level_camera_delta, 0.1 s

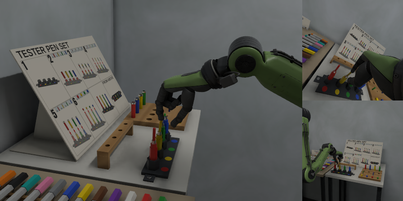R 47 241 599, -24 96 12, -86 -27 43, 8, tips 15 30 125, 15 63 125, 6 43 74, -10 40 66. Camera 1208, 1 31 95, 100 -3 0

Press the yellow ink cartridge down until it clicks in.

R502486508498505496498t500500500i500496499m500500500r500500500
